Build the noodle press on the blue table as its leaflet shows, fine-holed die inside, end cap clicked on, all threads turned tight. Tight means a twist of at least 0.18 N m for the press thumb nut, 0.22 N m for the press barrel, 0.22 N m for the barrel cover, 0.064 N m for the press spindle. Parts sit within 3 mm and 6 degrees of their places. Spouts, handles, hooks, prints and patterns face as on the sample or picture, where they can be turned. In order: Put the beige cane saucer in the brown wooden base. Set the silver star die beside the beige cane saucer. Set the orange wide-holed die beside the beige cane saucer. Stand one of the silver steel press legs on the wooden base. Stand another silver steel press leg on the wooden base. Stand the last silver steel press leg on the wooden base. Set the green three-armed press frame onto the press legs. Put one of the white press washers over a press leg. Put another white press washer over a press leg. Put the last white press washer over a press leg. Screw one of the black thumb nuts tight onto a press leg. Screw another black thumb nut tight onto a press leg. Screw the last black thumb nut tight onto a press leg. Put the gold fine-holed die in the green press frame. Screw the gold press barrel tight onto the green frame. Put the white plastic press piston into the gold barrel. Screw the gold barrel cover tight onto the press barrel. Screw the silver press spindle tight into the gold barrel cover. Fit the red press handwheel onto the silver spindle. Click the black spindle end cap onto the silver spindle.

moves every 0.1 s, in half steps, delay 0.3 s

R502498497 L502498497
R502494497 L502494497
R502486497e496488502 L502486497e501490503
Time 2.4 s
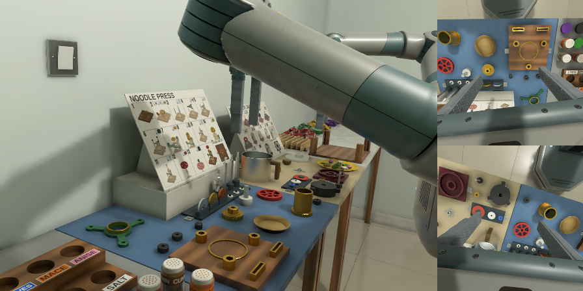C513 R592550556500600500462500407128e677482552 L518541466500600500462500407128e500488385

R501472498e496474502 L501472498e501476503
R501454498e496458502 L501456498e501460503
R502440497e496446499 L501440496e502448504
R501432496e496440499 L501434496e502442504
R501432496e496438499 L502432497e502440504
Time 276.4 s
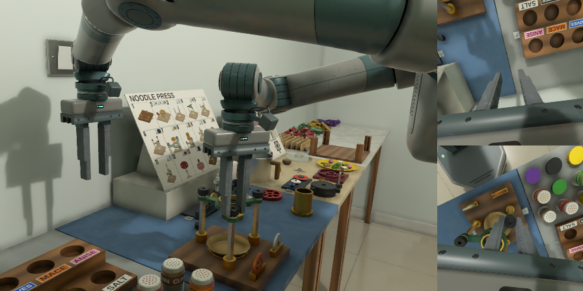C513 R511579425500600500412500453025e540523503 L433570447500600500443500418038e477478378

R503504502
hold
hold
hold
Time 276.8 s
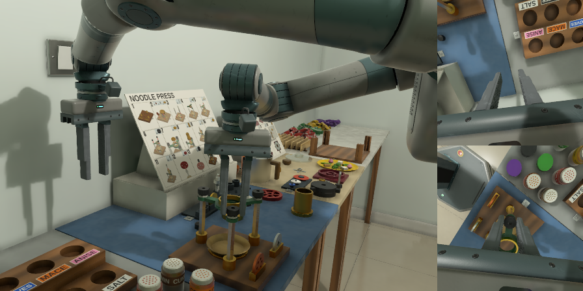C513 R511579425500600500400500503027e542527502 L433570447501600500443500418038e477478378

R503504502500504500511
hold
hold
R503498499
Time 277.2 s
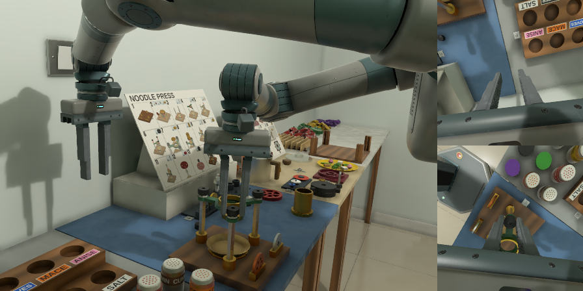C513 R511579425500600500400500506027e542527502 L433570447501600500443500418038e477478378

hold
hold
hold
R502484501
R502470504
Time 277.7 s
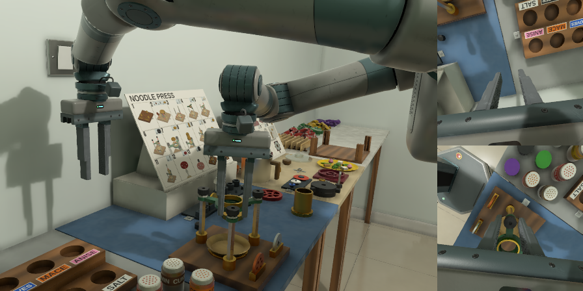C513 R511580425500600500400500508038e542528502 L433570447501600500443500418038e477478378

R502452516500494500500e492464516
R501444534500488500522e491438538
R495454572500476500500e503434570
R492470604500466500500e521448594
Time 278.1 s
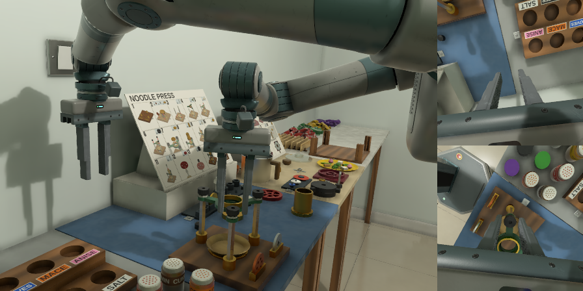C513 R511578425500600500400500508038e542527502 L432570447501600500443500418038e477478378

R490486629500458500500e538466611
R489494640500452500500
R487498644500452500500
R489502645500450500500
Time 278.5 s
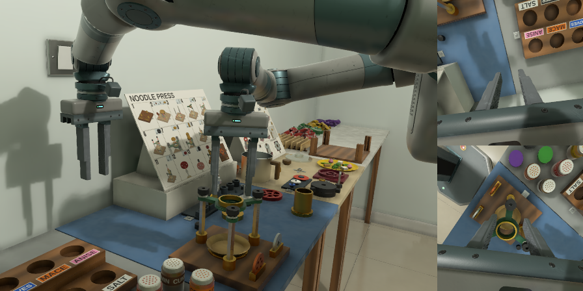C513 R510571435500600500400500495060e542518510 L433570447501600500443501418038e477478378

R488510642500450500500
R488520642500450500500
R488532639502450501500
R489544637502450501500
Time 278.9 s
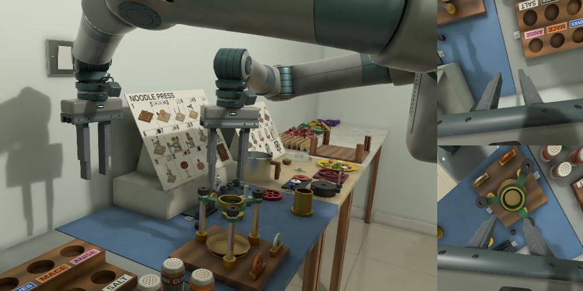C513 R508571454500600500404500473060e549515527 L433570447501600500443500418038e477478378

R489554633502450501500
R490562631500450500500
R490566629500450500500e556510550
R488566627502450501500e552508545
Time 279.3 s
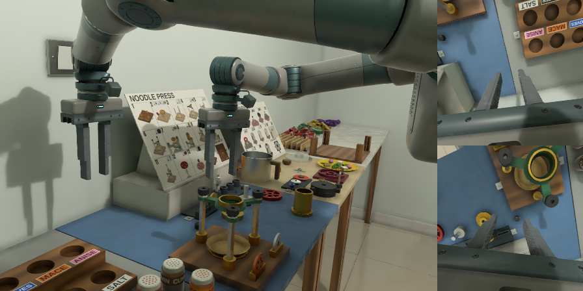C513 R505576478500600500416500446060e560515541 L433570447500600500443500418038e477478378

R489564626502452501500e546506539
R491560617502456501500
R494550595502464501500
R495536567502472501500
